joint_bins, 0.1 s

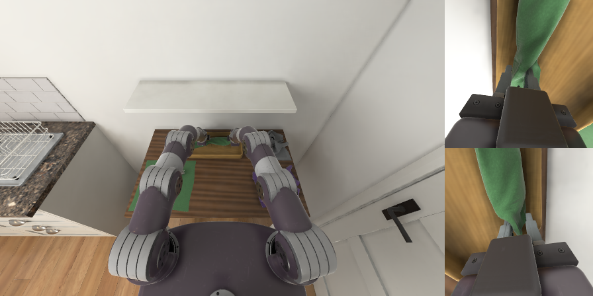R joints -12 88 -9 59 -43 10 -37, 710 -74 35, 58 0 -82, 82 0 58, 30. L joints -8 79 6 52 -32 9 -53, 711 122 37, 57 1 -82, -82 1 -57, 30. Torso joints 807. Base. Head 0 52. Camera 20 0 836, 61 0 -79, 0 -100 0

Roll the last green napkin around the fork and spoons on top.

128 122 130 134 122 127 134 81 128 123 128 134 131 128 125 82 128 128 128 128 128 128
